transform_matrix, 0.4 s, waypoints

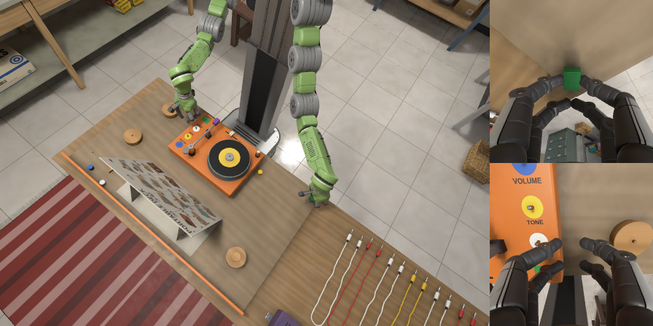R 481 -49 104, 0 0 -100, 1 -100 0, 23, tips 18 -20 147, 18 19 147, -18 20 146, -18 -19 147. L 384 628 33, -19 17 -97, -66 -75 0, 17, tips 19 17 146, 18 -16 146, -18 -7 144, -18 7 144. Base. Camera 931 517 1114, -39 -20 -90, -62 78 10
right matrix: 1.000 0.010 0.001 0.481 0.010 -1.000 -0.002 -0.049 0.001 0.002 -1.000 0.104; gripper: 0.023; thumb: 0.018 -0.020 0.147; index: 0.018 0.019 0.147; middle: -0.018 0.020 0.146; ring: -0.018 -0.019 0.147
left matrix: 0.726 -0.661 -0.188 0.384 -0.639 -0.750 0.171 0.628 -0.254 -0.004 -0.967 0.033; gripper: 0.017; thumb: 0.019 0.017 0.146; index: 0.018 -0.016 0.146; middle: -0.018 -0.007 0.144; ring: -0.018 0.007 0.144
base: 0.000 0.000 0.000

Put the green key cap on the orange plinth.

right index: 0.018 0.020 0.147
left matrix: 0.691 -0.700 -0.180 0.386 -0.677 -0.714 0.179 0.627 -0.253 -0.002 -0.967 0.058; gripper: 0.001; thumb: 0.019 -0.004 0.137; index: 0.018 0.012 0.133; middle: -0.018 0.012 0.133; ring: -0.018 -0.011 0.134
